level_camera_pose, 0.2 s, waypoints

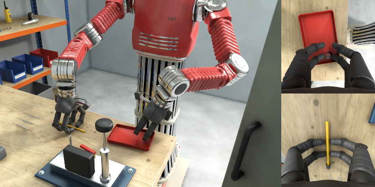R -232 542 721, 0 100 -1, -39 -1 -92, 13, tips 18 -16 129, 18 13 129, -18 13 129, -18 -13 129. L 38 511 680, -32 93 15, 43 0 90, 17, tips 18 17 146, 18 -16 146, -18 -17 146, -18 17 146. Camera 537, 2 46 89, 100 -5 0
R442635430500600499461499408013t500500500i500500500m500500500r500500500 L509628420468593515543500590017t500500500i500500500m500500500r500500500

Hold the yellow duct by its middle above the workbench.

R442636430500600499461499408007t500502500i500496499m500496499r500504499 L509628420468593515543500590019t500499501i500500501m500500501r500500501
